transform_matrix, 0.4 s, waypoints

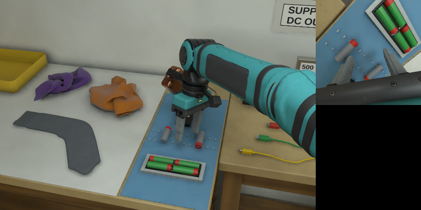R 622 -350 55, 2 18 -98, 13 97 18, 62. Camera 206 343 684, 50 -67 -55, -81 -59 -2
matrix: -0.991 0.133 0.016 0.622 0.133 0.974 0.181 -0.350 0.008 0.181 -0.983 0.055; gripper: 0.062

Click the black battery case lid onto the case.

matrix: -0.549 0.835 0.023 0.694 0.836 0.549 0.021 -0.466 0.004 0.031 -1.000 0.051
